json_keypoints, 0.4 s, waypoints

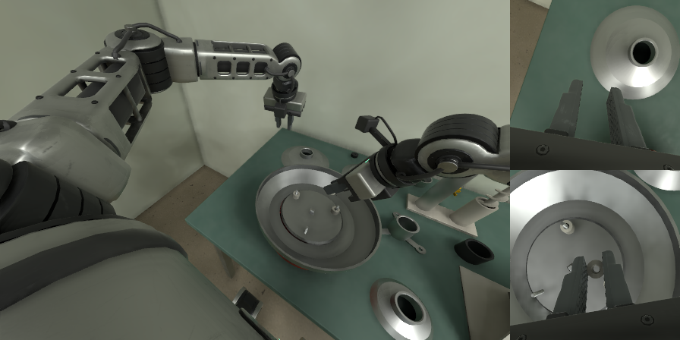R 418 42 181, 17 47 -87, 95 -32 1, 17. L 585 262 189, 33 6 -94, 17 -98 0, 27. Base. Head 35 45. Camera 106 47 488, 58 41 -71, 57 -82 0
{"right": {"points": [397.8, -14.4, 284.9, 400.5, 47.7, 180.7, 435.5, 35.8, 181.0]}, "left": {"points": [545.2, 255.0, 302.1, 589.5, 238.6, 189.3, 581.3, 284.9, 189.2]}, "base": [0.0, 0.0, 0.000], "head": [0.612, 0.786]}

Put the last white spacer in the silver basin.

{"right": {"points": [313.0, -5.1, 275.0, 317.7, 55.1, 170.8, 337.2, 50.3, 170.9]}, "left": {"points": [545.2, 254.8, 302.4, 589.5, 238.5, 189.6, 581.3, 284.8, 189.5]}}
